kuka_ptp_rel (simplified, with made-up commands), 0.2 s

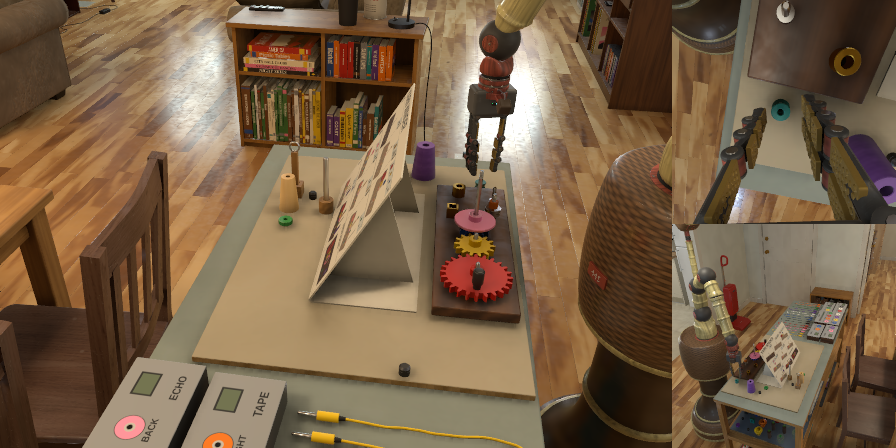R joints 51 7 41 107 1 26 41, 308 -339 87, 0 1 -100, 100 -6 0, 39. Torso joints 248. Base. Camera 887 885 751, -16 -83 -53, -98 19 0

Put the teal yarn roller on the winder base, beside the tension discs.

PTP_REL {A1 0.97, A2 1.23, A3 0.51, A4 -0.84, A5 0.80, A6 -0.97, A7 0.57}
